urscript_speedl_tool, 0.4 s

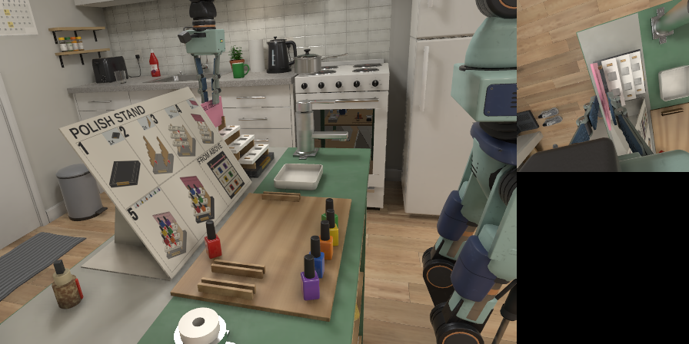R -155 158 1067, -5 100 1, 95 5 -31, 22. Base. Camera 376, -3 35 93, 100 8 0

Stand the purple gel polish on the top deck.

speedl(in_tool([-0.048, 0.045, -0.063, -0.03, -0.03, -0.56]), a=5)
rq_move(214)
set_base([0.000, 0.000, 0.000])
